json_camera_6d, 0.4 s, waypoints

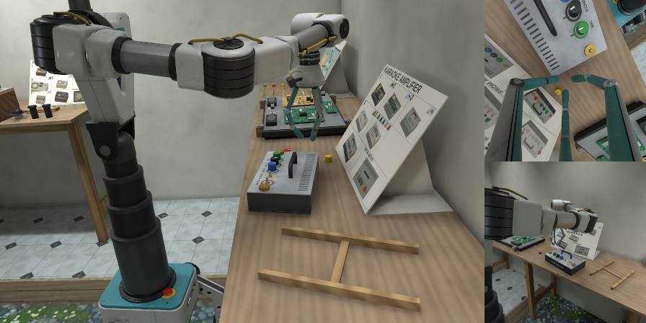R 193 -76 1093, 7 92 39, -29 -36 89, 30, tips 0 -21 199, 18 11 199, -19 11 199. Base. Camera 471, -9 -92 -38
{"arm": {"position": [0.193, -0.076, 1.093], "rotation": [-0.955, 0.179, -0.239, -0.289, -0.356, 0.889], "gripper": 0.030, "thumb": [0.000, -0.021, 0.199], "index": [0.018, 0.011, 0.199], "middle": [-0.019, 0.011, 0.199]}, "base": [0.000, 0.000, 0.000]}

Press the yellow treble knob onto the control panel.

{"arm": {"position": [0.260, -0.047, 1.143], "rotation": [-0.973, 0.167, -0.161, -0.212, -0.357, 0.910], "gripper": 0.030, "thumb": [0.000, -0.021, 0.199], "index": [0.019, 0.011, 0.199], "middle": [-0.018, 0.011, 0.199]}, "base": [0.000, 0.000, 0.000]}
